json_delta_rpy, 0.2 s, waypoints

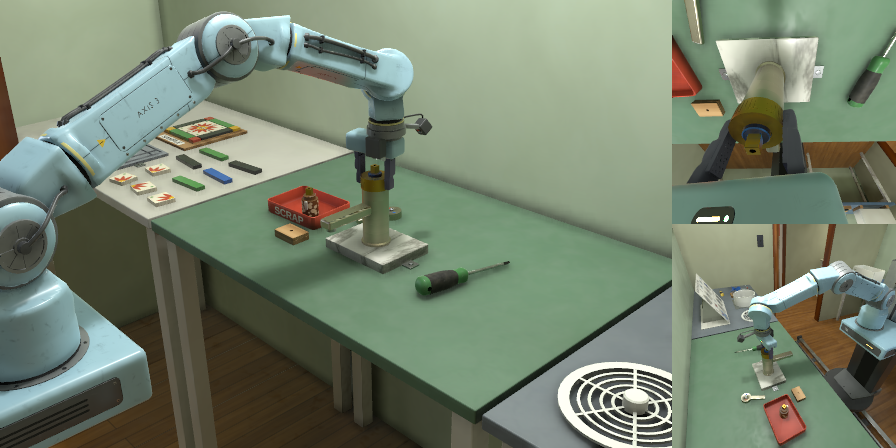R 744 15 146, 0 0 -100, 19 -98 0, 52. Base. Camera -192 -950 680, 59 70 -42, 75 -66 -4

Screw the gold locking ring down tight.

{"arm": {"position": {"x": -1.3, "y": -0.5, "z": 0.0}, "rotation": {"roll": 0.0, "pitch": 0.0, "yaw": -3.5}, "grip": 0.59}, "base": {"forward": 0.0, "left": 0.1, "turn_left": 0.0}}
